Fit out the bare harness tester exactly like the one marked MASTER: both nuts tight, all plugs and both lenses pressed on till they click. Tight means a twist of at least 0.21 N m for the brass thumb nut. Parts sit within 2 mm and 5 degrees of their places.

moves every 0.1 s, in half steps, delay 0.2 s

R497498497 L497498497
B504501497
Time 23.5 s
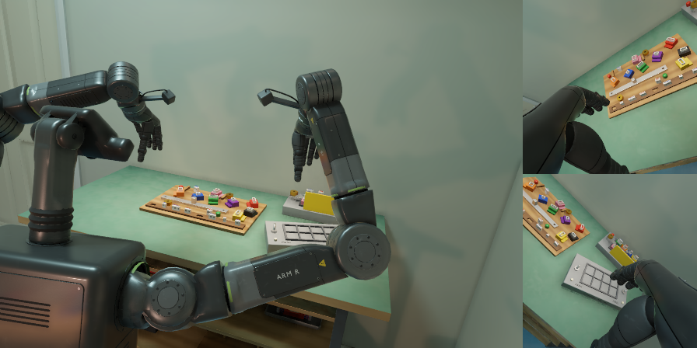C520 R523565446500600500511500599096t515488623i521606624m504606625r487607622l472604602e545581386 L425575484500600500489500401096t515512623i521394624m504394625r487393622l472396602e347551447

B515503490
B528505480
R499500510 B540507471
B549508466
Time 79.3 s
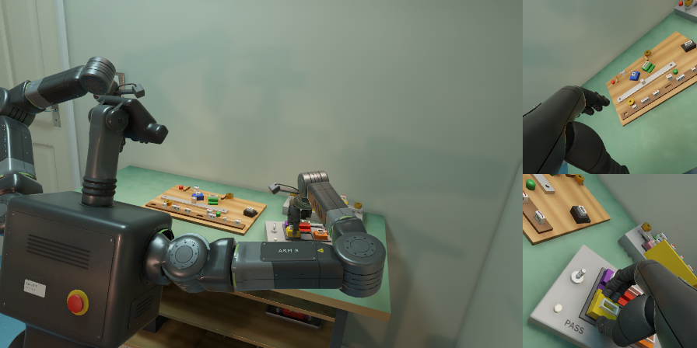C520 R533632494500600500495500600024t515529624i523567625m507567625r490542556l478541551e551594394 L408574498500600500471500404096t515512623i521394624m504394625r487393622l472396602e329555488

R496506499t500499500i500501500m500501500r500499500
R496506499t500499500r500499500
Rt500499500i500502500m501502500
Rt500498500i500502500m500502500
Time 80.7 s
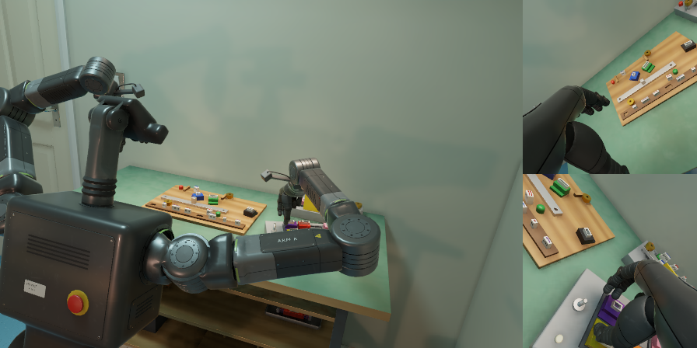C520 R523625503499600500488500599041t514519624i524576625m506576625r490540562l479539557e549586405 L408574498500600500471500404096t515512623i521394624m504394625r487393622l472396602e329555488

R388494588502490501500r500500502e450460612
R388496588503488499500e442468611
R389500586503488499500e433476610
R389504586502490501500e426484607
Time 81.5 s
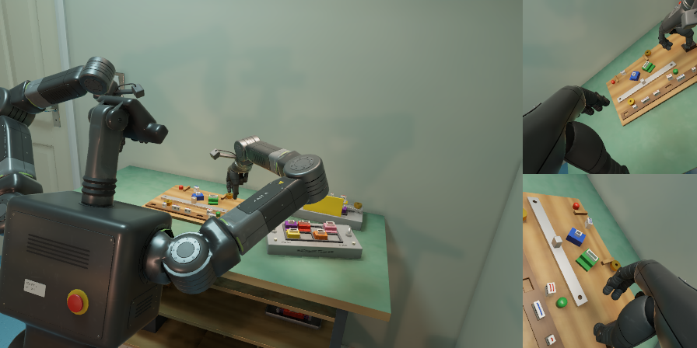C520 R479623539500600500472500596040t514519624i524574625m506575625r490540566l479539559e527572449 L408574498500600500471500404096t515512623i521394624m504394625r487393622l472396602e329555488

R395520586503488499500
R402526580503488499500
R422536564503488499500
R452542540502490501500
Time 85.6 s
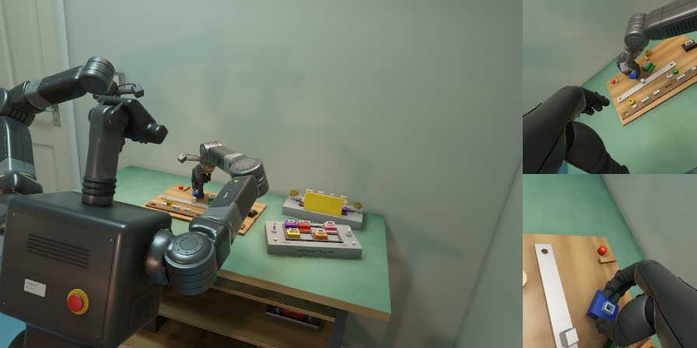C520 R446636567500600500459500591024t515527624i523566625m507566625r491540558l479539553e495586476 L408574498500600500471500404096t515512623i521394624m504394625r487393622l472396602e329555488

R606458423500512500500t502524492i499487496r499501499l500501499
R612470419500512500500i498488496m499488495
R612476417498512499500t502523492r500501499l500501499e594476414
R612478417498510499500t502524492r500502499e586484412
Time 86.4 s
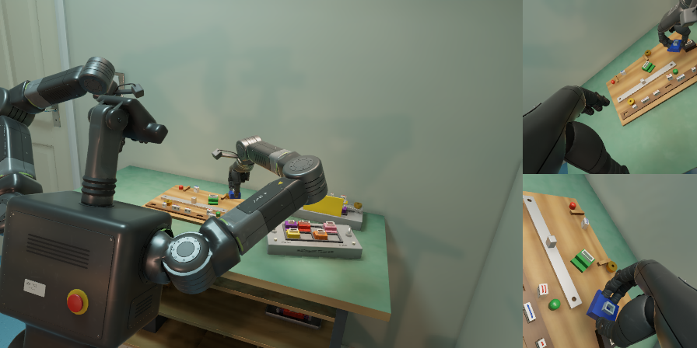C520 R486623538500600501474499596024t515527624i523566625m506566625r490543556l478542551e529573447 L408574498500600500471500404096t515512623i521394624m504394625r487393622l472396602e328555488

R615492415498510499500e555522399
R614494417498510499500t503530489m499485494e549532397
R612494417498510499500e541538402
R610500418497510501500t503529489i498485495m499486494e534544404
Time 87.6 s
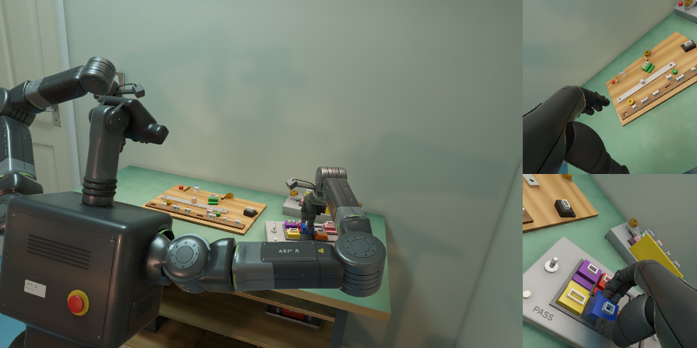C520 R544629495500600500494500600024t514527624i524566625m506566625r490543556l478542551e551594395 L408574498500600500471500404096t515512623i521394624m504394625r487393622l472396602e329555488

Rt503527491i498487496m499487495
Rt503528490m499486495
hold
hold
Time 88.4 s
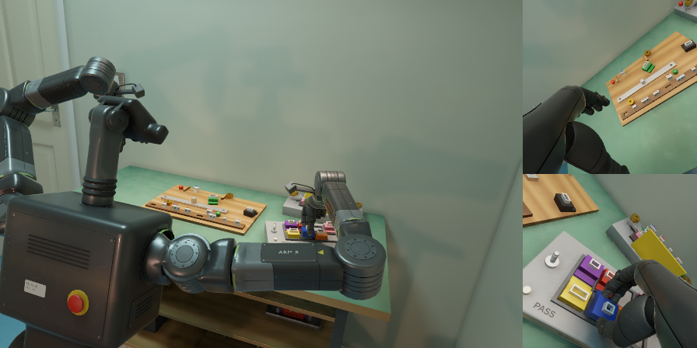C520 R544630495500600500495500600024t514527624i524566625m506566625r490543556l478542551e551595394 L408574498500600500471500404096t515512623i521394624m504394625r487393622l472396602e329555488

hold
R498504499501498503500
R497510501t503526491m499487494
R498512499
R498510499t502520494i499490497m500490496
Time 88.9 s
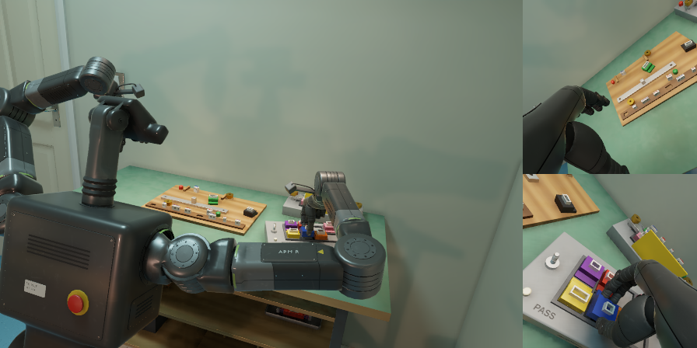C520 R544631495499600500494499600024t514527624i524566625m506566625r490543556l478542551e551595394 L408574498500600500471500404096t515512623i521394624m504394625r487393622l472396602e329555488

R498508499t501507498i500497499m500497499
R498506499t500499500i500501500m500501500
Rt500499500i500501500m500501500
Rt500499500i500502500m500502500
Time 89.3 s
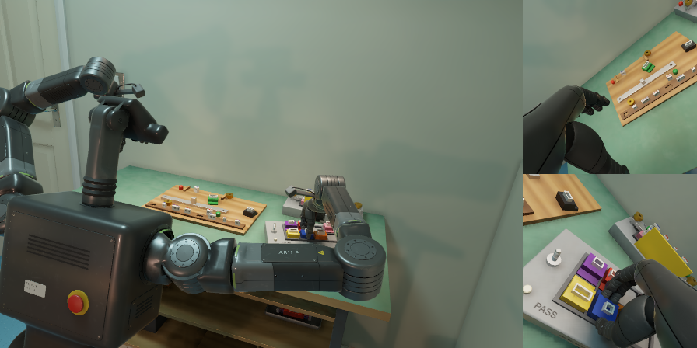C520 R544634495499600501494499600026t515526624i524567625m506567625r490543556l478542551e551596394 L408574498500600500471500404096t515512623i521394624m504394625r487393622l472396602e329555488

Rt500498500i500502500m500502500
Rt500497500i500504500m500504500
Ri500502500m500503500
R496484499500502500500t500495500i500504500m500505500r500499502l500499502
R493460502500504500500r500498506l500498505
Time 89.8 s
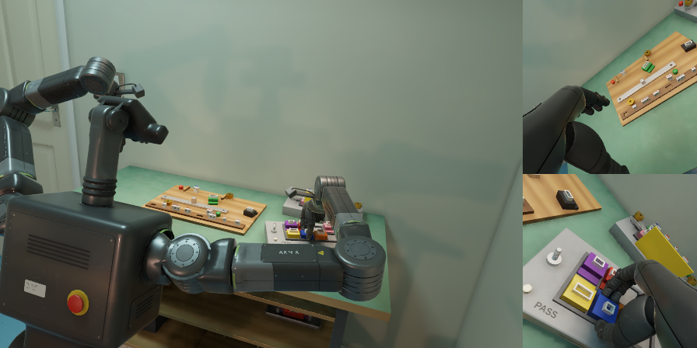C520 R544634495499600501494499600033t514523624i524570625m506570625r490543556l478542551e551596394 L408574498500600500471500404096t515512623i521394624m504394625r487393622l472396602e329555488

R476442519500512500500t500498500i500503500r500499504l500499504
R447444547500522500500r500497504l500499503e493448557
R421458572498528499500r500498504l501498503e486434580
R405472587498530499500t501500500l501499503e477430600
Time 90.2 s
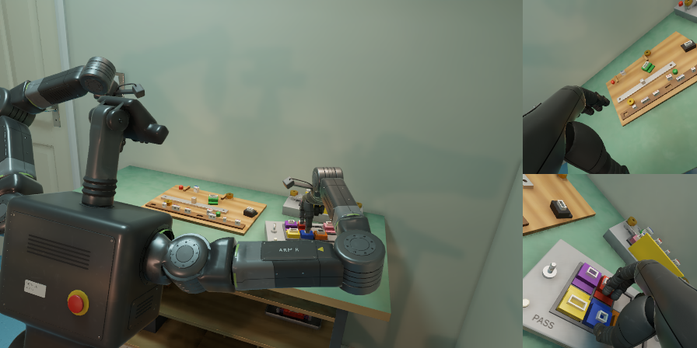C520 R541627498499600501500499600040t514519624i524574625m506574625r490542560l478540555e551594396 L408574498500600500471500404096t515512623i521394624m504394625r487393622l472396602e329555488

R401490592500530500500e467436611
R401500594501528498500r500500502l500500502e455438614
R402506591503528499500e446448617
R402512591502528501500r500501501l500500501e436460620
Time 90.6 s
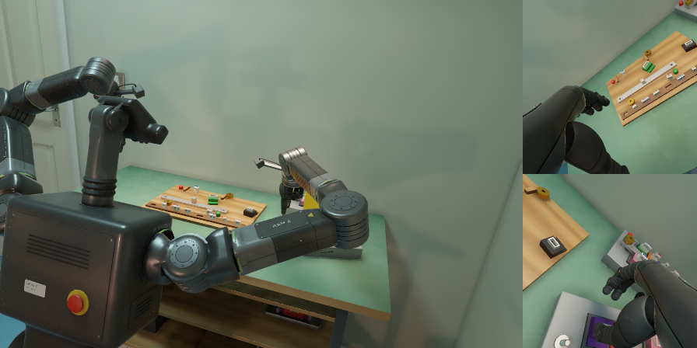C520 R524623516499600500520501598040t515519624i524574625m506575625r490539564l479539558e547580414 L408574498500600500471500404096t515512623i521394624m504394625r487393622l472396602e329555488

R405522587502528501500r500501501e428472621
R412534581500528500500e421482614
R431544563501526498500
R459548537501520498500
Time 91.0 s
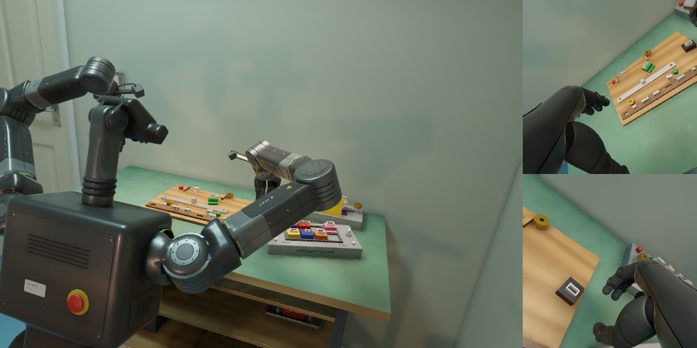C520 R505626534499600500538501592040t515519624i524574625m506575625r490540566l478539559e535572438 L408574498500600500471500404096t515512623i521394624m504394625r487393622l472396602e329555488

R483538513502512501500
R495518502
hold
hold
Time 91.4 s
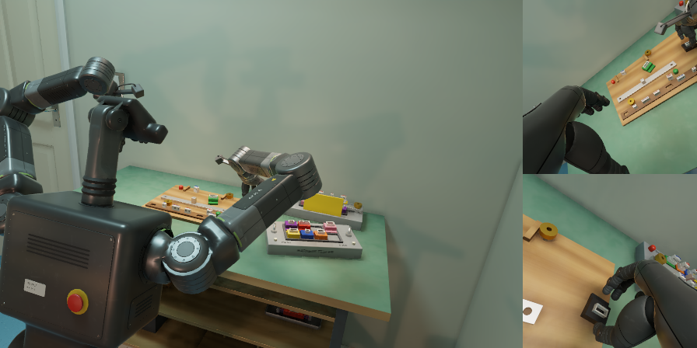C520 R497635541500600500549501587040t515519624i524574625m506575625r490540566l478539559e525572451 L408574498500600500471500404096t515512623i521394624m504394625r487393622l472396602e329555488

hold
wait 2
R501498496
R503498497
hold
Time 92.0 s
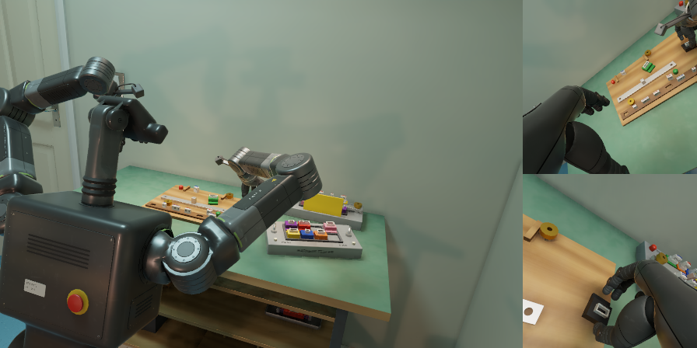C520 R497635541499600500549500587040t515519624i524574625m506575625r490540566l478539559e525572451 L408574498500600500471500404096t515512623i521394624m504394625r487393622l472396602e329555488

hold
hold
R501510498
R501522498501502498500
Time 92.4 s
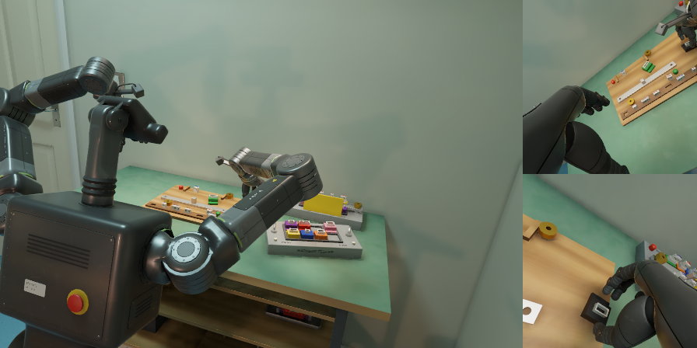C520 R498635541499600500549500587040t515519624i524574625m506575625r490540566l478539559e526573451 L408574498500600500471500404096t515512623i521394624m504394625r487393622l472396602e329555488

R501526498
R499518497t500502500i500497500m500498500
R499510497t500508500i500492500m500492500
R499506497t500503500i500499500m500499500
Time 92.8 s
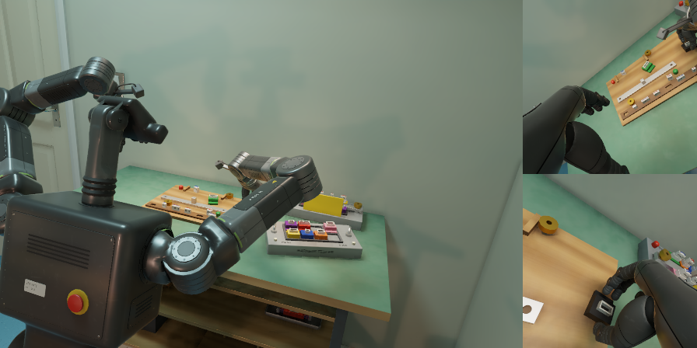C520 R498639541500600500550500587040t515519624i524574625m506575625r490540566l478539559e526574452 L408574498500600500471500404096t515512623i521394624m504394625r487393622l472396602e329555488

Rt501516497i499493499m500493498r500500498l500501499
Rt500501500i500497500m500497500r499500500l500501500
Rt500502500i500496500r500500501
Rt500508498i499495499m500496499r500500501
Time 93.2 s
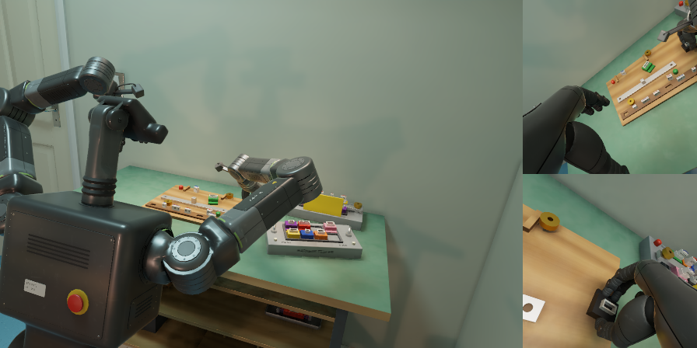C520 R498641541500600500550500587027t516527623i524569625m506570624r490540565l478539559e526575452 L408574498500600500471500404096t515512623i521394624m504394625r487393622l472396602e329555488

Rt502525492i498489497m500490496r500500497l501500498
R501486496500494500500t504538483i498483494m499484493r500500497
R502462494500486500500i498483494m499484493r500500497e508488484
R511444481500466500500t504537483i498480493m499482492r500500497l501500498e527486459
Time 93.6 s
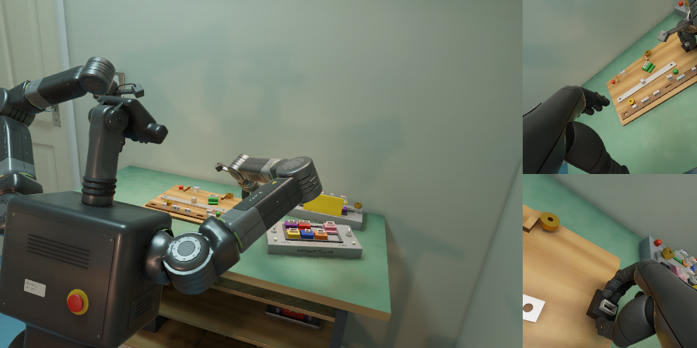C520 R498641541500600500550500587025t515528624i523567625m506568625r490540565l479540558e526575452 L408574498500600500471500404096t515512623i521394624m504394625r487393622l472396602e329555488

R524440457500440500500t504536484l501500498e555500428
R540452436500424500500r500500497l501500498e574520405
R549466422502420501500t504535484r500500497l500500498e573536401
R548480426502430501500t504534485i497482494m499483493l500500498
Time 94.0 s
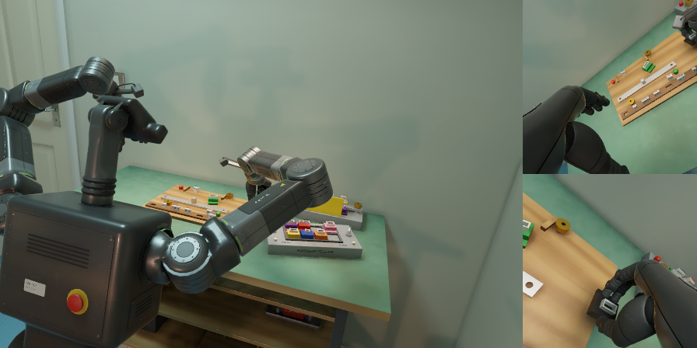C520 R501631536500600500522500597024t515529623i524567625m506568625r490540561l479540555e531573444 L408574498500600500471500404096t515512623i521394624m504394625r487393622l472396602e329555488

R538488439499448502500t504532486m499484493r500501497l500500498
R523496459499468502500t504531488i498483495m499484494l500501498
R509498480t503531488m500485494r500501498
Rr500501498l500501499
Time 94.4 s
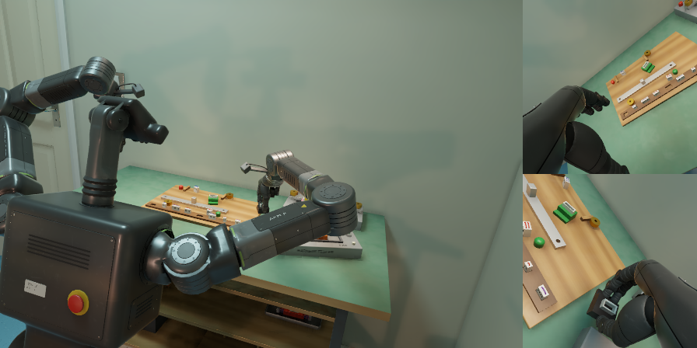C520 R510628522500600501480499598024t515529623i523568625m506568625r490540558l479540553e543580427 L408574498500600500471500404096t515512623i521394624m504394625r487393622l472396602e329555488

R498496499498500499500
R498496499t503530488i498484495r499501499l500501499
Rt503529489i498485495m499486495r499502499
Rt503528489
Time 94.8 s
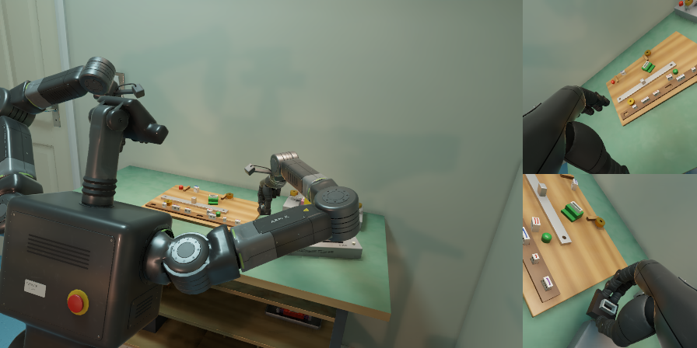C520 R510628521500600500477500597024t515528624i524567625m506568625r490541556l478541552e545582424 L408574498500600500471500404096t515512623i521394624m504394625r487393622l472396602e329555488

hold
hold
R496498499
hold
hold
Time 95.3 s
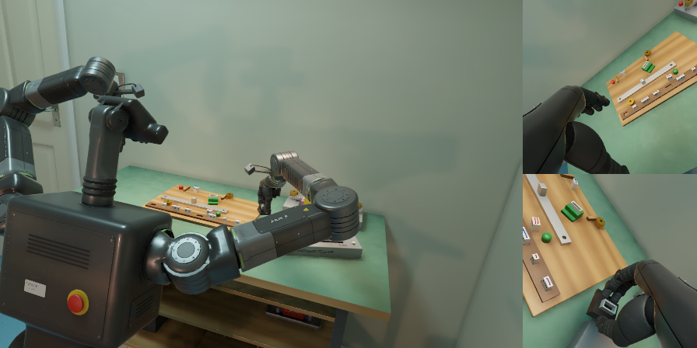C520 R510628521500600500477500597024t515528624i524567625m506568625r490543556l478542551e545582424 L408574498500600500471500404096t515512623i521394624m504394625r487393622l472396602e329555488

hold
R499500497 L499496497
Re497494501 L497490497e506502508
Re497486501 L498484495e508500513
R498498499e496480501 L498478495e510494514
